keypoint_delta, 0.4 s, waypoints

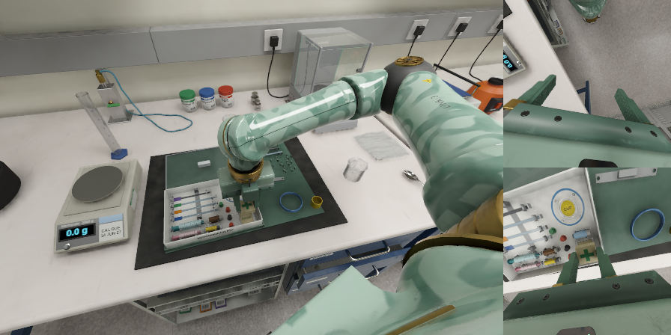R -12 437 285, 0 100 1, 97 0 23, 34. L -462 270 -67, 1 100 0, -38 0 -92, 110. Base. Camera 508, 0 73 68, 100 0 0

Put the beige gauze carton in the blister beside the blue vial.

R496510498505499499495499499 L500500500 B500500500
